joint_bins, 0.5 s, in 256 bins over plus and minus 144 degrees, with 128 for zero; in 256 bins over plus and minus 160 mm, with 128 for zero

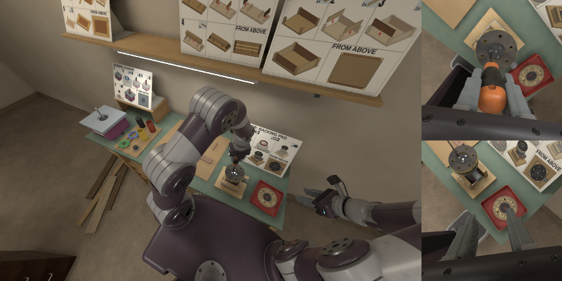R joints 40 2 31 127 59 42 33, 322 -245 381, 33 47 -82, 82 -58 -1, 44. L joints -21 16 31 100 0 32 -130, 399 62 335, 1 0 -100, 50 -87 1, 33. Torso joints 967. Base. Camera 9 30 975, 55 25 -79, 42 -91 0

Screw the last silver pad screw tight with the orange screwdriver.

128 128 128 128 128 128 128 119 127 128 128 128 128 128 181 1 128 128 128 128
